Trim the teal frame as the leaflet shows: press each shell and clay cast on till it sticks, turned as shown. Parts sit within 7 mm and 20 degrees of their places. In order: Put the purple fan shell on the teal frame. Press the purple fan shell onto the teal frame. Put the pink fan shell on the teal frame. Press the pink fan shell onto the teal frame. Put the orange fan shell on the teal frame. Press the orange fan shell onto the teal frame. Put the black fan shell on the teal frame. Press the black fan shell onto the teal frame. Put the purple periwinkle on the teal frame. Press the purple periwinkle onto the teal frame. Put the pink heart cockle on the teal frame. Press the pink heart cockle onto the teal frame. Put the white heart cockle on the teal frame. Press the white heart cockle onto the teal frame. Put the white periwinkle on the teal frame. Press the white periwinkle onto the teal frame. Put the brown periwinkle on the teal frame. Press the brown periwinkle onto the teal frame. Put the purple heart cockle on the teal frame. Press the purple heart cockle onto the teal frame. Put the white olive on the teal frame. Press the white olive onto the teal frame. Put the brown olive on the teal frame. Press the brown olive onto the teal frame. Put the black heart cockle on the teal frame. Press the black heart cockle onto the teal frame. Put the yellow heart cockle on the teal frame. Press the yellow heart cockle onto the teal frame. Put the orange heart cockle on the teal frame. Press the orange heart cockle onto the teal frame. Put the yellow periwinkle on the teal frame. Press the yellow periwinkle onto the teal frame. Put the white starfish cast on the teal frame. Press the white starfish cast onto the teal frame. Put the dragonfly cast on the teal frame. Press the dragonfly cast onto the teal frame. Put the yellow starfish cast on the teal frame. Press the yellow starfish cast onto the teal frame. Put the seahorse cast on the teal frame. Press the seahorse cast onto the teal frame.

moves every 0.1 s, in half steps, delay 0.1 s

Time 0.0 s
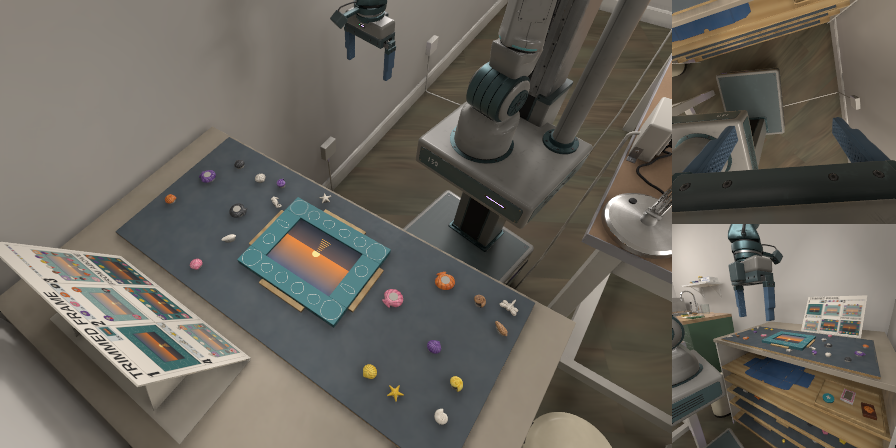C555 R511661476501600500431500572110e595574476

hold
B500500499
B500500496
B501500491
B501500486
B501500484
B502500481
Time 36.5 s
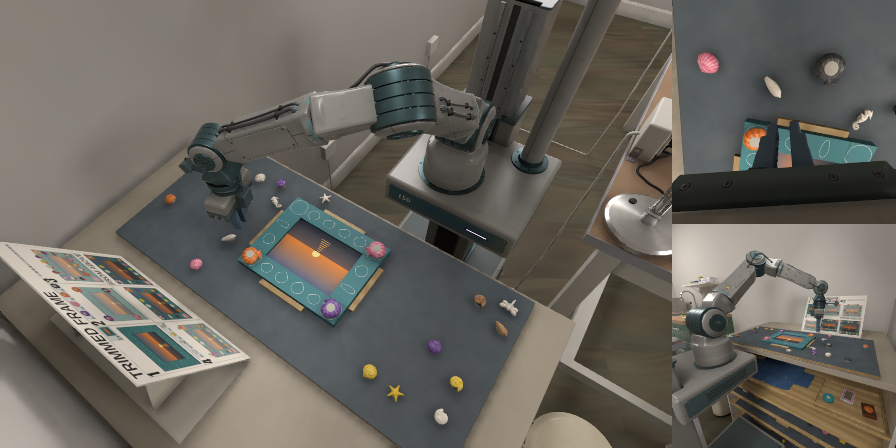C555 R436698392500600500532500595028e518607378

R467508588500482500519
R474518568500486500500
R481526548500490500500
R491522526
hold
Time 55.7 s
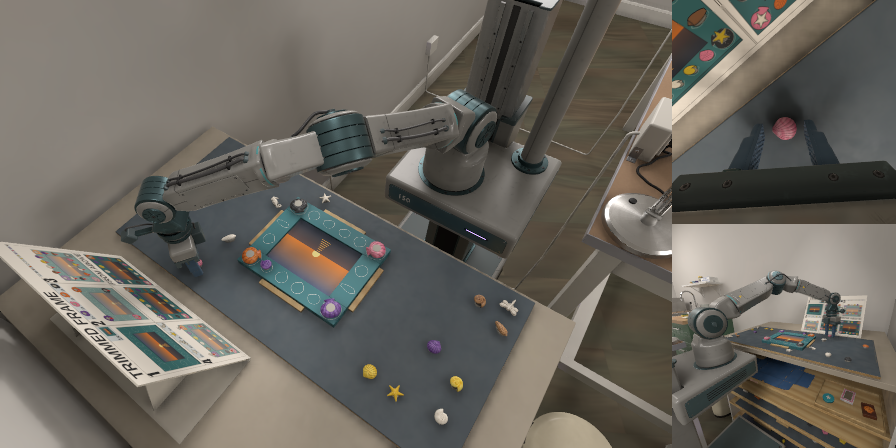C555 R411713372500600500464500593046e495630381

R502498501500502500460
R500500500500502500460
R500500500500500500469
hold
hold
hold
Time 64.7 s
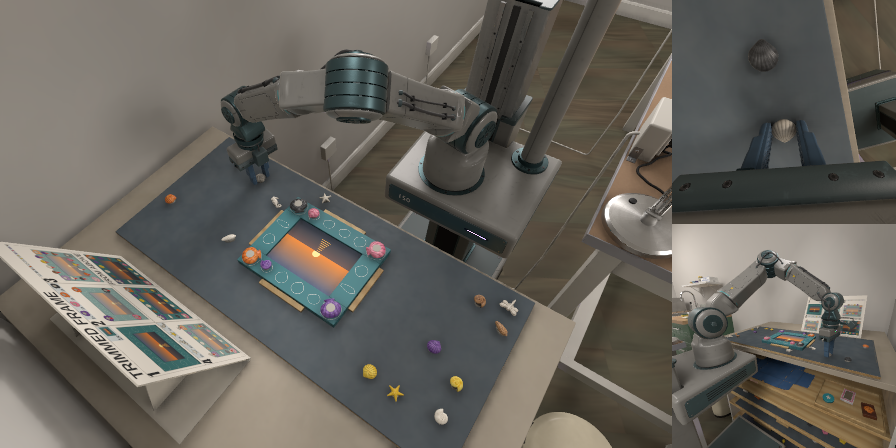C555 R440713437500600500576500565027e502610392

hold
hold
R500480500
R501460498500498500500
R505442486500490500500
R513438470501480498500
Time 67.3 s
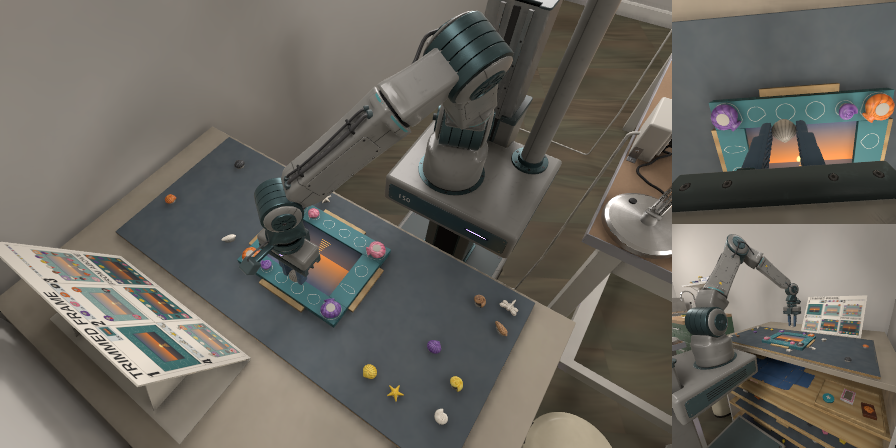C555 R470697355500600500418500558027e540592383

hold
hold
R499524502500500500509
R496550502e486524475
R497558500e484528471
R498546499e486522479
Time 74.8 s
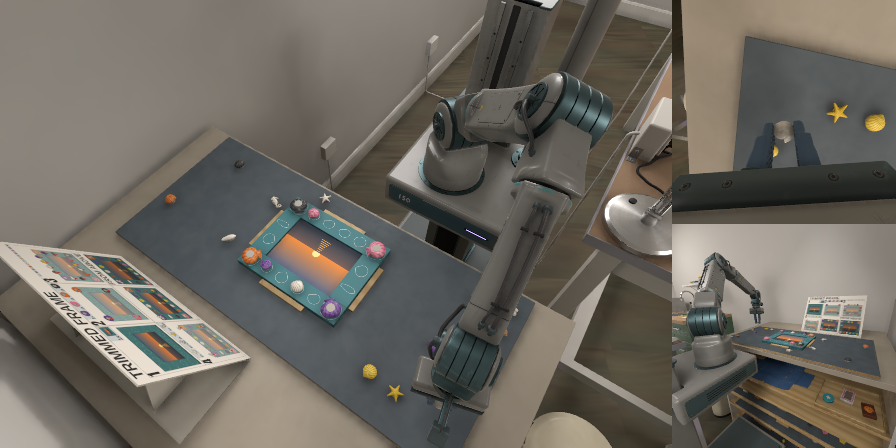C555 R535701296500600500405500532022e572603367

R456486599502472501500
R454496605502472501500
R456498607502472501500
R456500607500472500500
R456500607500470500500
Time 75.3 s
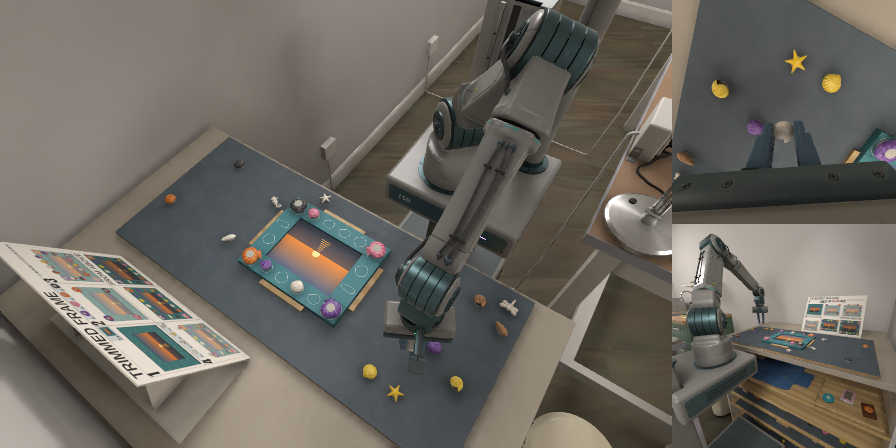C555 R525697321500600500400500509022e566589382

R456500607502470501500e475468557
R456500607502472501500e478472556
R456500607502472501500e475474557
R453500607502472501500e474476558
R454500605500470500500e475480556
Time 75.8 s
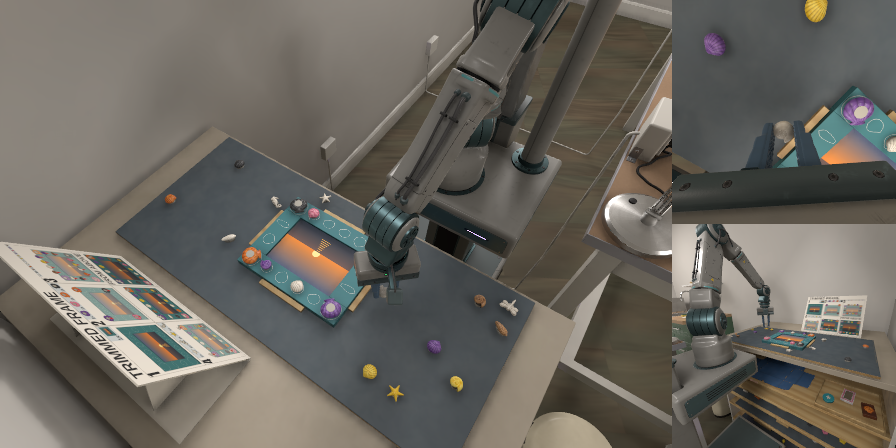C555 R513697348500600500401500483022e559581397

R457500605500472500500
R456500607502472501500
R456500607502472501500
R459500599502472501500
R463500590502476501500
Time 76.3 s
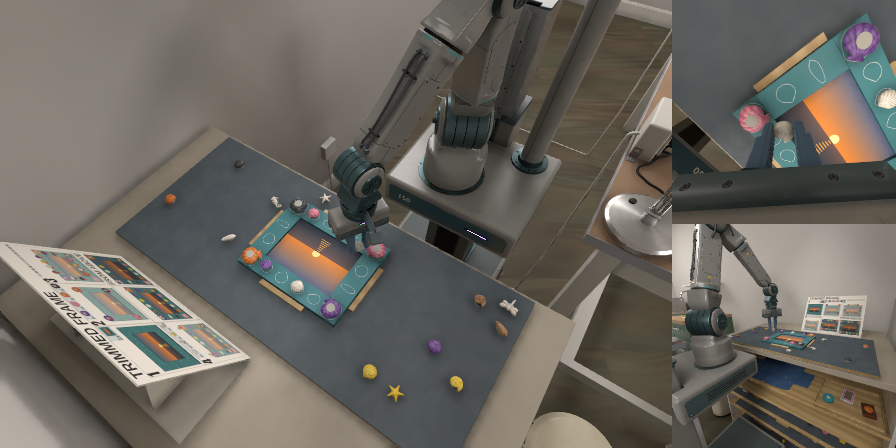C555 R502697375500600500409500459022e553576412

R470500570502482501500
R479500549500486500500
R488500526
hold
hold
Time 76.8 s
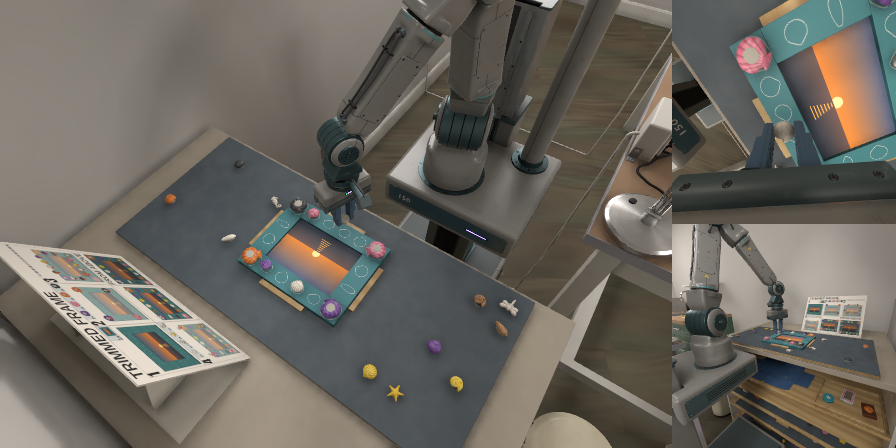C555 R495697391500600499416500445022e551575418

hold
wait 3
R498500499
hold
hold
hold
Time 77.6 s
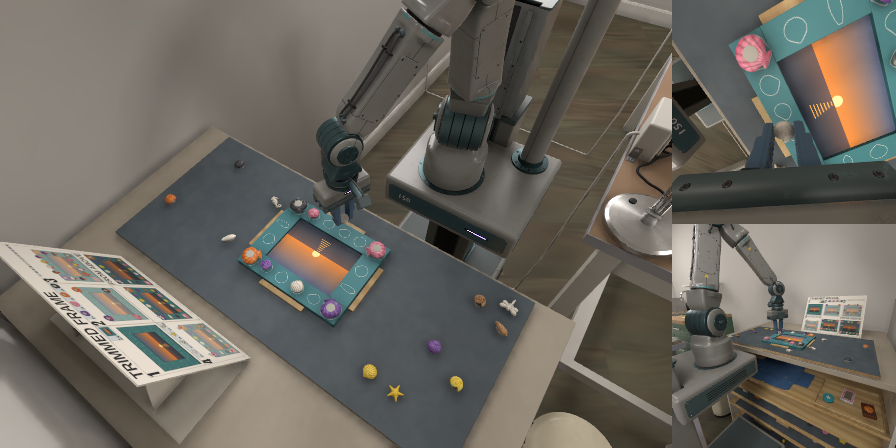C555 R495697391500600500416500446022e550575418

R503524500500494500509
R504548498502488501500
R502556497502488501500
R500546497500490500500
R500532500498496499509
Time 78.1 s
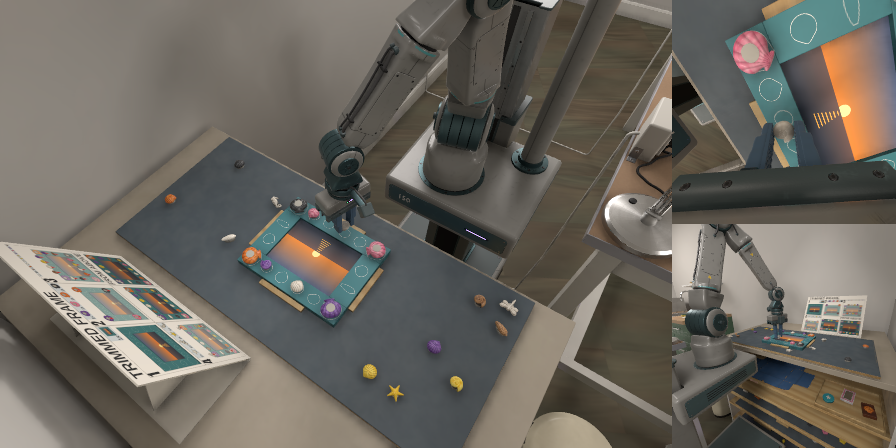C555 R495705390500600501420500441023e547577411

R500522500500498500500
hold
R502506501500500500510
R502506501500500500508
R500502500500500500500
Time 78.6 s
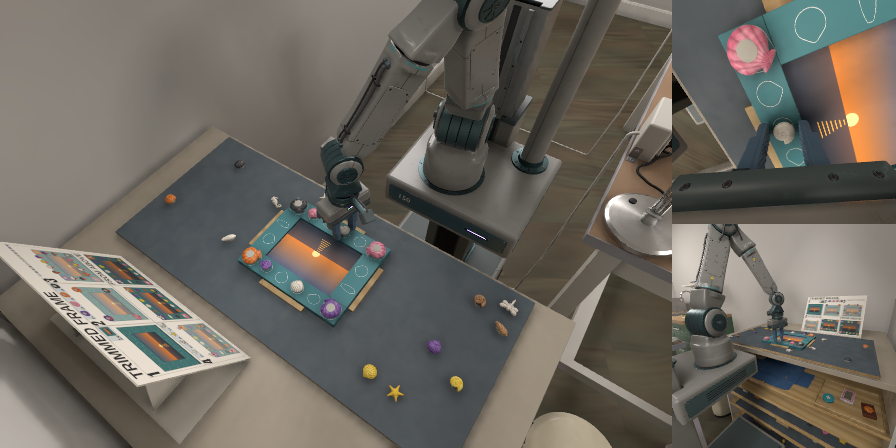C555 R495710391500600500421500439034e544579407

hold
hold
hold
hold
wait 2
R500478500
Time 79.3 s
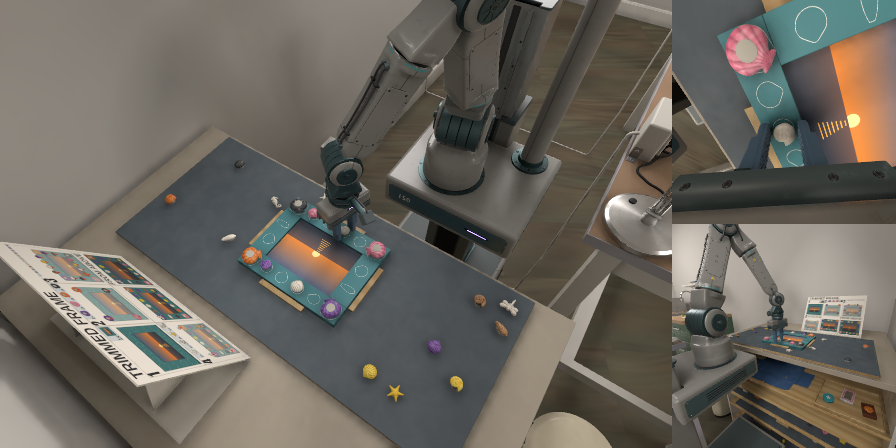C555 R495710391500600500421500439032e544579407

R500458500
R502462501
R502484501500500500469
R498500499
R500504500
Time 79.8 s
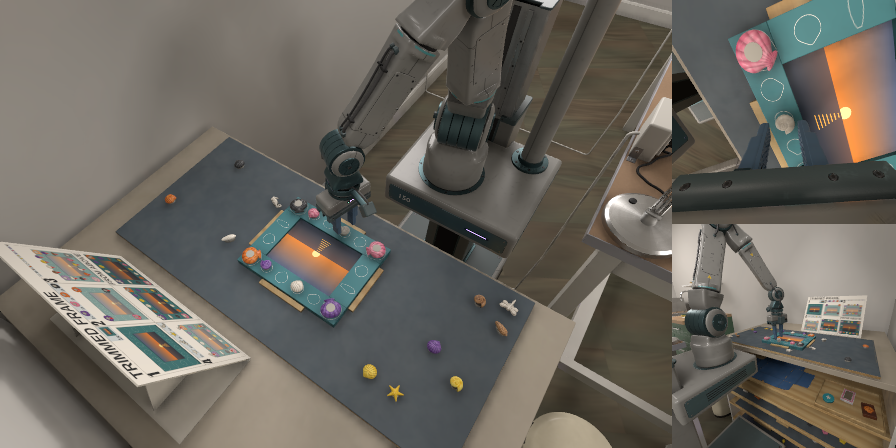C555 R495704391500600500421500439023e547577412

R500508500
R500510500
R500510500
R500510500
hold
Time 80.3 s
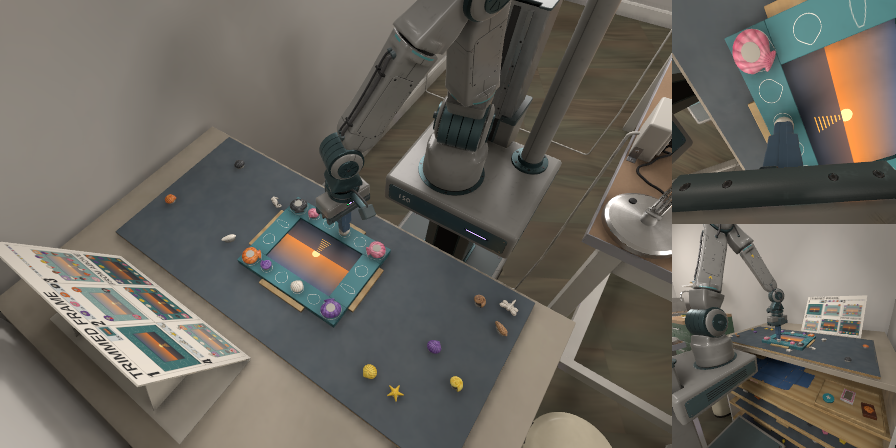C555 R495705390500600500421500439000e546578411

R500508500
hold
hold
R502490501
R503472500
R512462494
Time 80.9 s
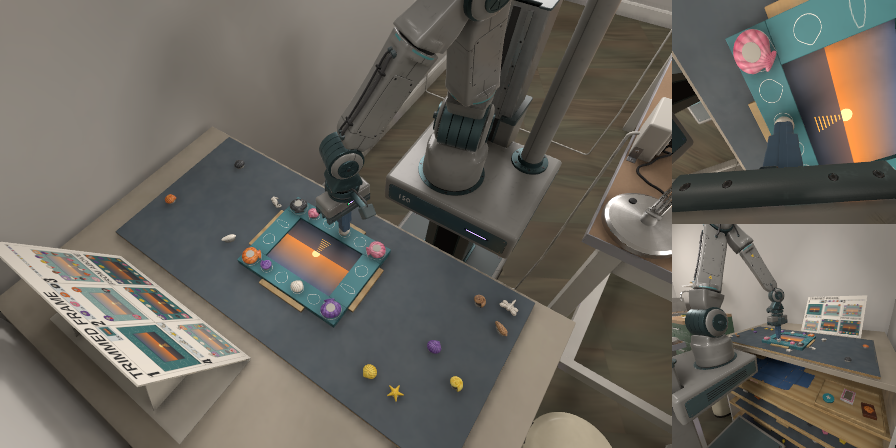C555 R495704390500600500421500439000e547577411

R526468485500502500539
R545480469500504500500
R564486458500504500500
R580490450500504500500
R589494444500506500500
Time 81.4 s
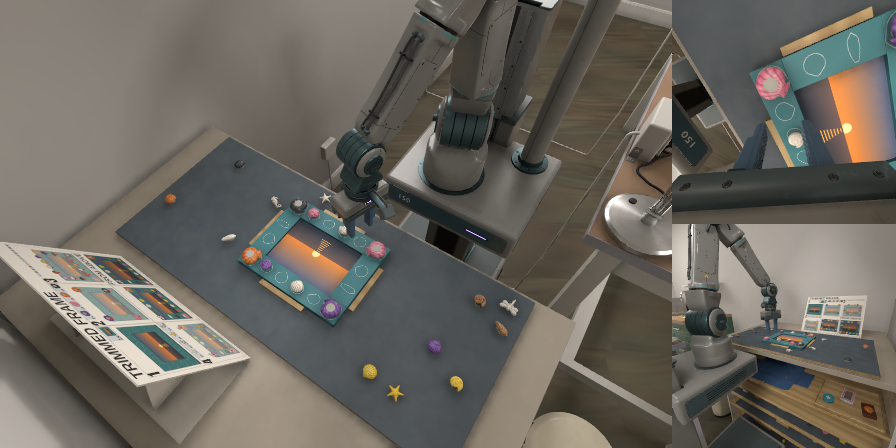C555 R506698384499600500420500441039e553575420

R594498440500506497500
R597500440500506497500
R595500439498506499500
R595500439500506500500
R594500440498506499500
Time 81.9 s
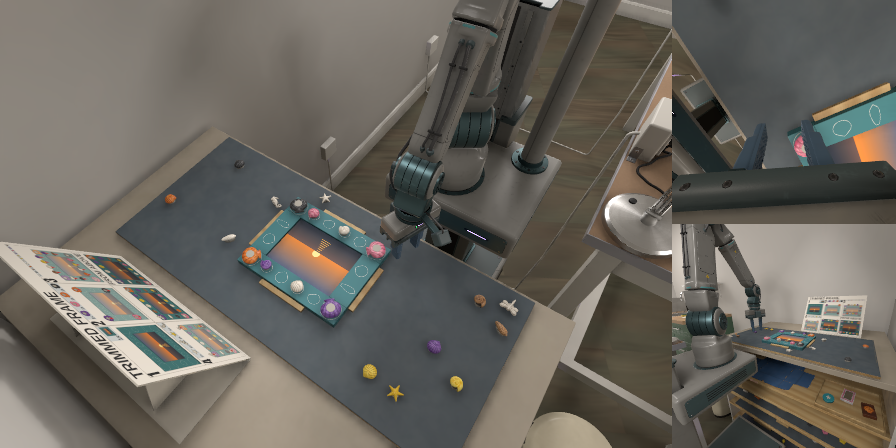C555 R530698369499600500416500445039e558574422

R595500439500506497500e525504473
R594500440500506497500e528506469
R594500440500506500500e531506465
R588504446500506500500
R580508450498504499500
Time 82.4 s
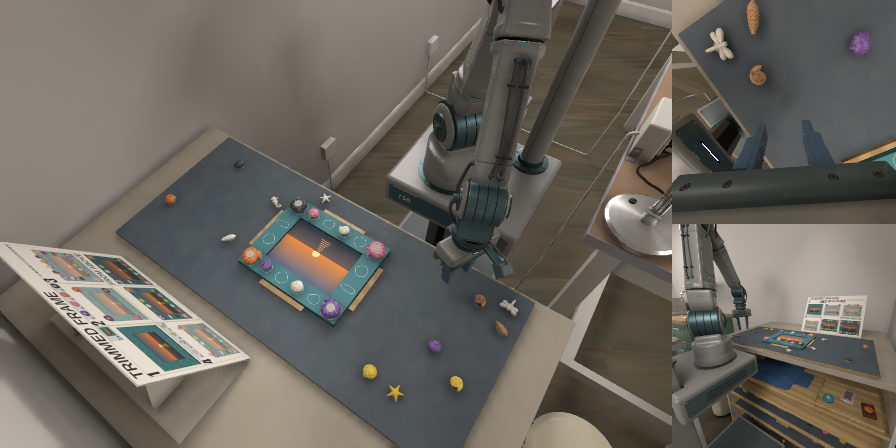C555 R554698354499600500414499450039e565575415

R563520459500504497500
R546526472
R524520485
hold
hold
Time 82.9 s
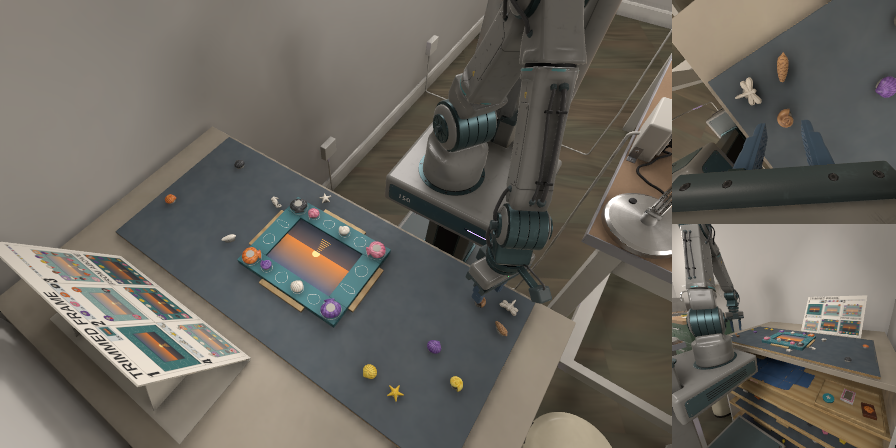C555 R566702347500600501413500452039e571578406

hold
hold
R499528502
R495554504500498500500
R496558502
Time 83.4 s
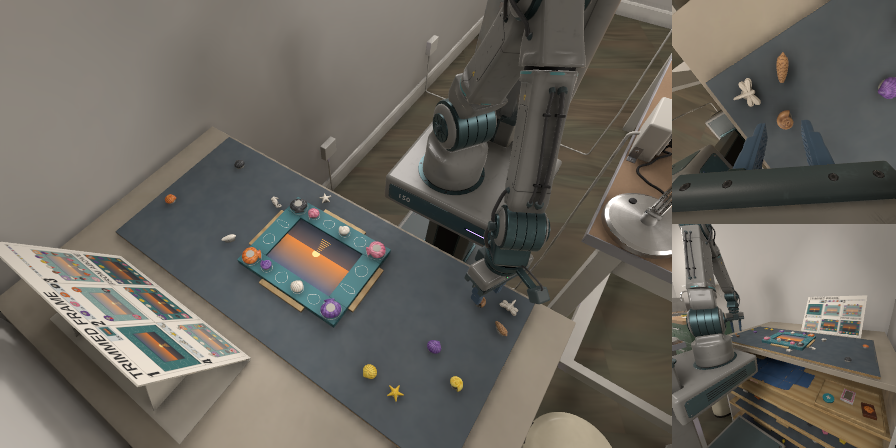C555 R566706347500600500413500451039e571578404

R499540502499498502500
R500520500
R500510500
hold
hold
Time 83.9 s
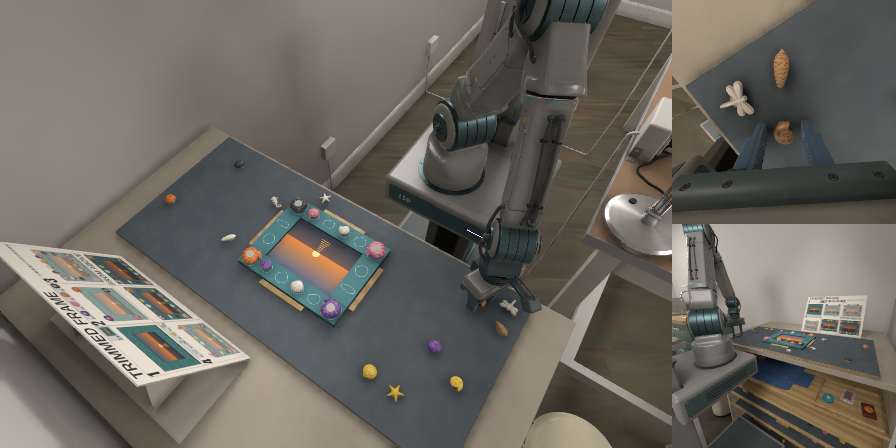C555 R565713347500600500413500450039e572581397

hold
R500500500500500500461
hold
hold
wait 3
R500480500
